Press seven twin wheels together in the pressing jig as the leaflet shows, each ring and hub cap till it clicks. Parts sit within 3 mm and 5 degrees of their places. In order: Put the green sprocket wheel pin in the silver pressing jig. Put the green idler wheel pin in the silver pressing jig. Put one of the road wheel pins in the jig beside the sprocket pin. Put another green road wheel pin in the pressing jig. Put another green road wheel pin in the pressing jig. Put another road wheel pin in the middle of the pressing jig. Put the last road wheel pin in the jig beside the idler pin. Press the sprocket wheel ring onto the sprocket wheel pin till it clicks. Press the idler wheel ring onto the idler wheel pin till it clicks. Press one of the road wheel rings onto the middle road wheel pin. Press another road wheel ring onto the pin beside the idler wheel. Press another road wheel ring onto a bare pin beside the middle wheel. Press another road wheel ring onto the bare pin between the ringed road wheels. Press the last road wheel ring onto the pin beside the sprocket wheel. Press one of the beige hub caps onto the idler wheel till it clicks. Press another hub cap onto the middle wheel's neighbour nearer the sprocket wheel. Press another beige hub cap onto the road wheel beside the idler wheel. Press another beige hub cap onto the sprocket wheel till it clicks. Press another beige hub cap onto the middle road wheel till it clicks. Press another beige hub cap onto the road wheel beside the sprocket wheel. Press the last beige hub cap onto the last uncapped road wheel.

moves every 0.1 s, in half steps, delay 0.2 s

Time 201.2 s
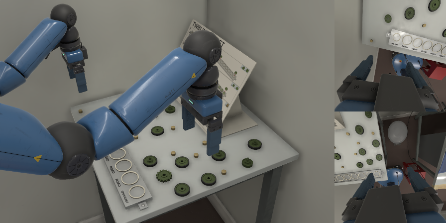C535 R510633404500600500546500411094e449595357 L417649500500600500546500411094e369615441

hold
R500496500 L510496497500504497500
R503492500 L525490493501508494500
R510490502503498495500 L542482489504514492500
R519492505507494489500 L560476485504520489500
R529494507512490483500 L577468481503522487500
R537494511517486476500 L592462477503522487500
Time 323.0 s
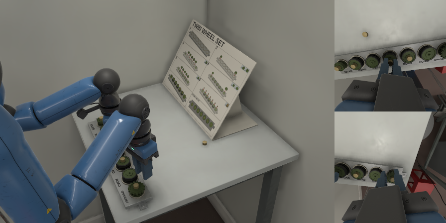C535 R474680426504600503567500426024e429642360 L449682459500600500506500400014e373643445

R573498572509506488500 L500504500
R575498571510506487500 L500502500
R575498571510506487500
R575498571509506488500
R575500571510506490500
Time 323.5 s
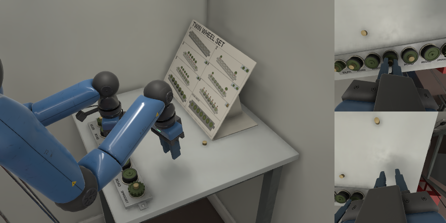C535 R495680446514598510563499422029e441637376 L448684459500600500506500400014e372643444

R574500569511506489500
R566504563510506487500
R557508554509506488500
R543514543508506491500
R532518531508504491500
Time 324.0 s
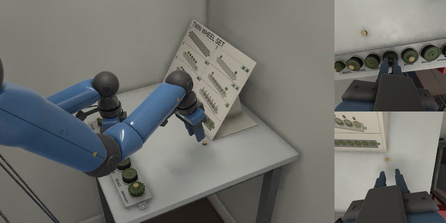C535 R516680465525595517558499419029e453627391 L448684459500600500506500400014e371643444

R518520517505502494500
R508518507
R501512502
R499508498
hold
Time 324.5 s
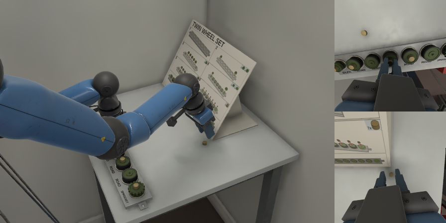C535 R523685472531593521556500417029e457622397 L448684459500600500506500400014e371643444

hold
hold
R497512500 L499502498
R494524499 L499506498
R497530500 L500508500
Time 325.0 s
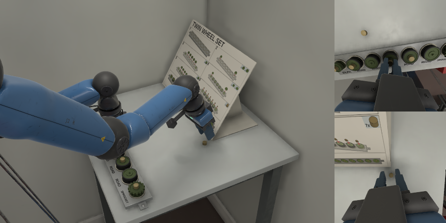C535 R523686472531593521556500417029e457622396 L448684459500600500506500400014e371643444

R500530500500500500471 L500510500
R500522500 L500510500
R500512500 L500510500
R500504500 L500512500
L500512500
